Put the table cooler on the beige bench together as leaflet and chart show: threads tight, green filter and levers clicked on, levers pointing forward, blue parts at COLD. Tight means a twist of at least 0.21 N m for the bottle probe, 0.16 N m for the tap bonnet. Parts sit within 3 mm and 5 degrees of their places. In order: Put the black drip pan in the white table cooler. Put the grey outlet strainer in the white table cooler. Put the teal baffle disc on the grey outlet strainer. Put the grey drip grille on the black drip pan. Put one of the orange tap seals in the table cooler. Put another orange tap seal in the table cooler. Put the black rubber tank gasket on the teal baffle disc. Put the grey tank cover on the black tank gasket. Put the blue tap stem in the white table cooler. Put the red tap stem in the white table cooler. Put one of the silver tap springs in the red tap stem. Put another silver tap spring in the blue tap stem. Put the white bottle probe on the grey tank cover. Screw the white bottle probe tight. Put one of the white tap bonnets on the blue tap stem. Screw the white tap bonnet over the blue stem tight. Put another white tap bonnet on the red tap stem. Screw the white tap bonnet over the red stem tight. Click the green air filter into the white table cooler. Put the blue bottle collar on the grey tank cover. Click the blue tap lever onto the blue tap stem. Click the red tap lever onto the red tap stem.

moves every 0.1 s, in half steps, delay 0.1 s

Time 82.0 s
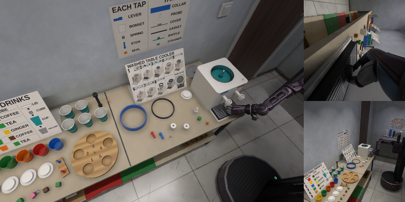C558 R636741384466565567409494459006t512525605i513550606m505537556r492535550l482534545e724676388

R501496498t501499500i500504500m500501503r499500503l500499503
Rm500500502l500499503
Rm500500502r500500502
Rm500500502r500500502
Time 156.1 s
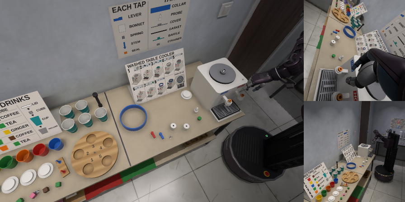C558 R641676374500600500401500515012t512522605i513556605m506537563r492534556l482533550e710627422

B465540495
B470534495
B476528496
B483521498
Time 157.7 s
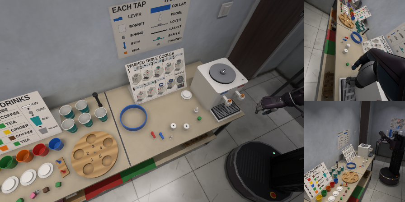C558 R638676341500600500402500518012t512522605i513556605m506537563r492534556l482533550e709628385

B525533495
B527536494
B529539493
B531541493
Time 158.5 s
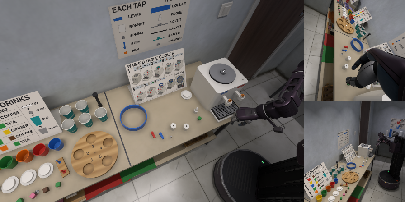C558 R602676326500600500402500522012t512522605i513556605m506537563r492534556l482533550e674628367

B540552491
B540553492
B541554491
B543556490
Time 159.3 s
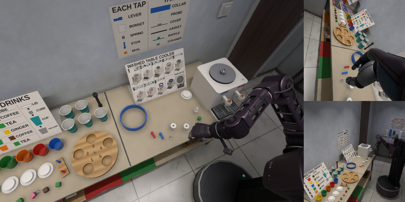C558 R553676308500600500404500527012t512522605i513556605m506537563r492534556l482533550e624628344

B545559490
B545559490
B545559490
B545559490
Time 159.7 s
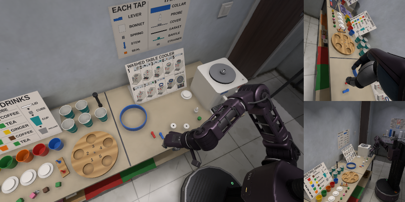C558 R524676298500600500405500530012t512522605i513556605m506537563r492534556l482533550e596628332

B544558490
B544557491
B543556491
B542556491
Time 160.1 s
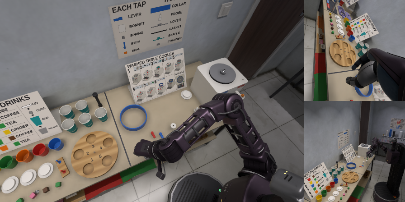C558 R491676289500600500406500533012t512522605i513556605m506537563r492534556l482533550e568628322

B541555491
B540552491
B539551491
B538550492
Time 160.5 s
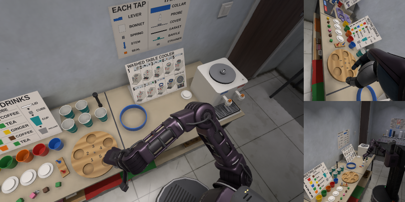C558 R464676282500600500407500536012t512522605i513556605m506537563r492534556l482533550e542628313

B536547492
B534545492
B532543493
B531541494
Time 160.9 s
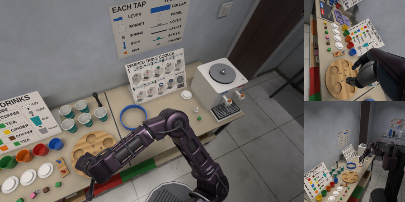C558 R440676277500600500408500538012t512522605i513556605m506537563r492534556l482533550e519628305

B529538494
B527535494
B525533494
B523530495
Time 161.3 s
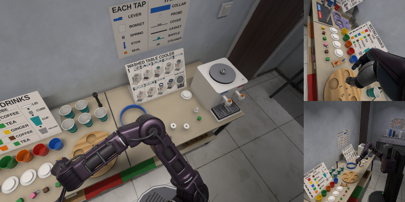C558 R420676272500600500408500540012t512522605i513556605m506537563r492534556l482533550e500628300

B520527496
B518524496
B515521496
B513517497
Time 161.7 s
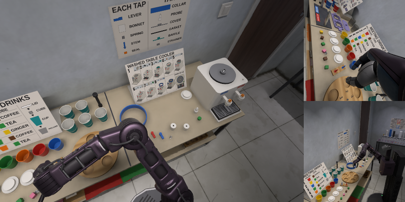C558 R407676270500600500409500541012t512522605i513556605m506537563r492534556l482533550e486628296

B511514498
B508511498
B505507499
B503504499
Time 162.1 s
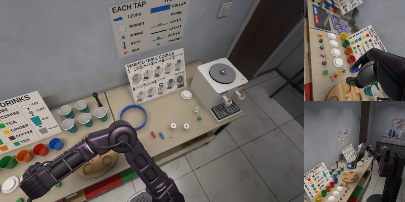C558 R399676269500600500409500542012t512522605i513556605m506537563r492534556l482533550e479628294

hold
hold
hold
R483534519500498500500
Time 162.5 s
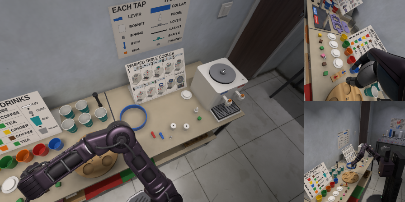C558 R398676269500600500409500542012t512522605i513556605m506537563r492534556l482533550e478628294

R463570542
R452592556500498500500
R452592556500496500500
R454588553e469560517
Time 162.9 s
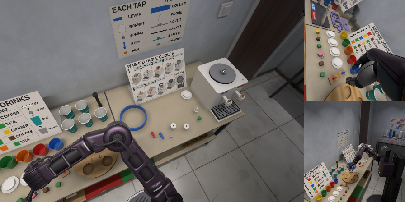C558 R392687276500600500409500541012t512522605i513556605m506537563r492534556l482533550e474635297

R454588553502496501500e470560513
R454588553e468564509
R453590555500496503500e468570506
R455590556
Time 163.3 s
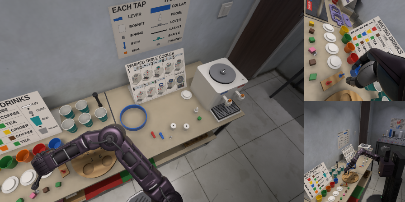C558 R383705287501600500408501539012t512522605i513556605m506537563r492534556l482533550e468648300

R457586550502496501500
R469580537
R483568519
R492540507
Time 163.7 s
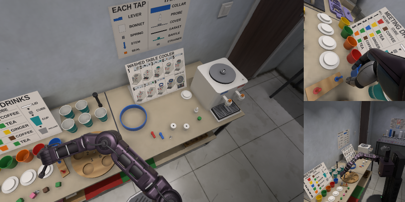C558 R375723297501600500407501536012t512522605i513556605m506537563r492534556l482533550e461663300

hold
hold
hold
hold
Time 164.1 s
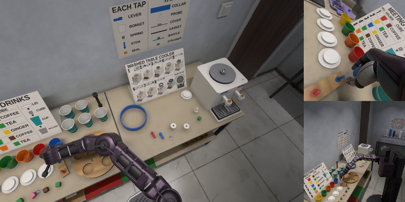C558 R374728299500600500407500536012t512522605i513556605m506537563r492534556l482533550e460667300

hold
R500498500
hold
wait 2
R500524497498500499500
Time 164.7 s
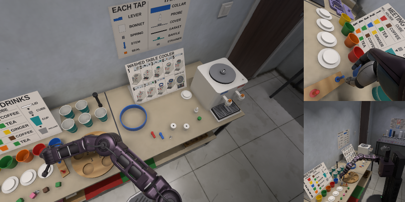C558 R374728299500600500407500536012t512522605i513556605m506537563r492534556l482533550e460667300

R500548497e494526495
R500560497e490530493
R500552497
R500540497
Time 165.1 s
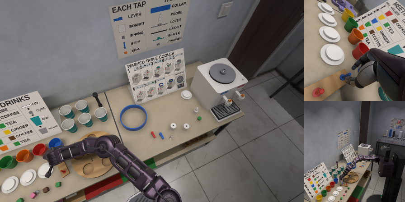C558 R373737299501600500407501536012t512522605i513556605m506537563r492534556l482533550e459671299

R500526497
R500512497
hold
hold
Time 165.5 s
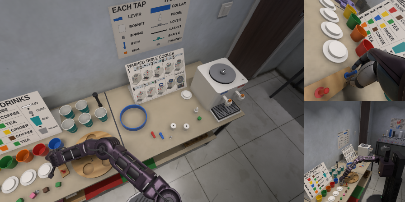C558 R373742299500600500407501536012t512522605i513556605m506537563r492534556l482533550e458675298

R501498498
hold
Rt500506500i500495500
hold
Rt500506500i500494500
Rt500505500i500494500
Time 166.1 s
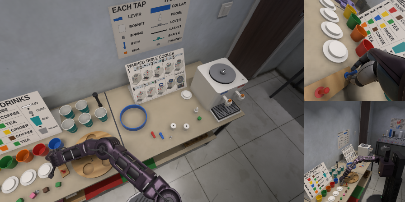C558 R373742299500600500407501536005t512527605i513552606m506537563r492534556l482533550e458675298

Rt500505500i501494500
Rt500505500i501494500
Rt500502499i500497499
Rt501507497i501493497m500500499r500500499l501500499
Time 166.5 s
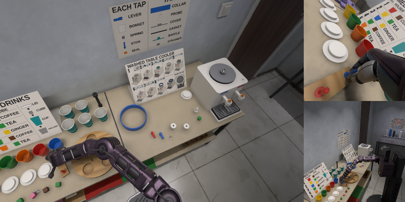C558 R373742299500600500407500536000t512530605i513548606m506537563r492534556l482533550e458675298

Rt501511496i502490496m500500497r500500497l501500498
hold
Rm500500497r500500497l501500498
Rt501509497m500500497l500500498
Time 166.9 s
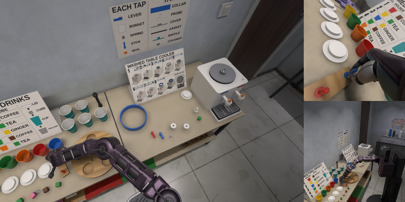C558 R373742299500600500407501536000t512532604i514547606m506537560r492534553l483533548e458675298

Rr500500498l500500498
Rm500500497r500500498l500500498
hold
R501496498m500500497r500500498l500501498
R501488498
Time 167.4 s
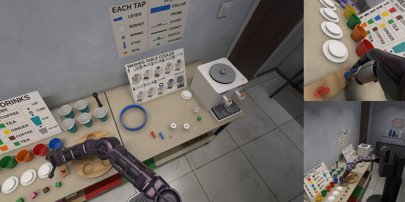C558 R373742299500600500407501536000t512532604i514547606m506537556r492534550l482533545e458675298

R501474498t502509497m500500498r500501498
R504452501
R514438505
R549442522e548448542
